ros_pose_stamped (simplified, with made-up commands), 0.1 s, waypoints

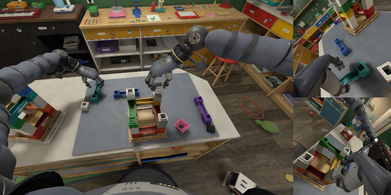R 473 -22 226, 0 2 -100, -19 98 2, 30, tips 15 24 124, 24 69 125, 6 69 125, -10 43 56, -22 42 50. L 594 349 70, 0 0 -100, -11 99 0, 48, tips 15 -15 124, 24 -78 126, 7 -79 125, -10 -40 66, -21 -39 59. Base. Head 4 53. Camera 124 5 609, 60 4 -80, 7 -100 0
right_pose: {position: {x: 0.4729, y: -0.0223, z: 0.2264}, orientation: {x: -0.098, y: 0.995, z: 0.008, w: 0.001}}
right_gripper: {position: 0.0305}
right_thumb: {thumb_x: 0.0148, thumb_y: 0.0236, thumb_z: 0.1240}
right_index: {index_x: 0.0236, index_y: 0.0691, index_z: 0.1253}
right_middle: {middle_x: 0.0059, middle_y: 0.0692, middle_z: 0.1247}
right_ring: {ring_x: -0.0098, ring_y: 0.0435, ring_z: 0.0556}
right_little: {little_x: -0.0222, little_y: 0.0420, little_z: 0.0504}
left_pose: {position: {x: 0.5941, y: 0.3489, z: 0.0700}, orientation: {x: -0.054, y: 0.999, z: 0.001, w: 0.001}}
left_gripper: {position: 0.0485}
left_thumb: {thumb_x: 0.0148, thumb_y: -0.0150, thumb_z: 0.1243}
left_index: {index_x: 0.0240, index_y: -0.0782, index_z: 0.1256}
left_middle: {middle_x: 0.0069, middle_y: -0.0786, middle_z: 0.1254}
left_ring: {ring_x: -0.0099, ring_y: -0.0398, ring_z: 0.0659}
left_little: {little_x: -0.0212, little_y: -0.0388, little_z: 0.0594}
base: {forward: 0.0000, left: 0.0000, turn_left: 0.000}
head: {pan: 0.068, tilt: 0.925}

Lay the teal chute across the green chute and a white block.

right_pose: {position: {x: 0.4724, y: -0.0217, z: 0.2226}, orientation: {x: -0.095, y: 0.995, z: 0.009, w: -0.001}}
right_gripper: {position: 0.0158}
right_thumb: {thumb_x: 0.0170, thumb_y: 0.0463, thumb_z: 0.1173}
right_index: {index_x: 0.0227, index_y: 0.0575, index_z: 0.1224}
right_middle: {middle_x: 0.0060, middle_y: 0.0586, middle_z: 0.1211}
right_ring: {ring_x: -0.0099, ring_y: 0.0428, ring_z: 0.0557}
right_little: {little_x: -0.0216, little_y: 0.0411, little_z: 0.0509}
left_pose: {position: {x: 0.5941, y: 0.3491, z: 0.0636}, orientation: {x: -0.054, y: 0.999, z: -0.002, w: 0.002}}
left_gripper: {position: 0.0468}
left_thumb: {thumb_x: 0.0148, thumb_y: -0.0170, thumb_z: 0.1243}
left_index: {index_x: 0.0240, index_y: -0.0758, index_z: 0.1256}
left_middle: {middle_x: 0.0063, middle_y: -0.0762, middle_z: 0.1254}
left_ring: {ring_x: -0.0100, ring_y: -0.0399, ring_z: 0.0660}
left_little: {little_x: -0.0213, little_y: -0.0397, little_z: 0.0580}
head: {pan: 0.065, tilt: 0.925}
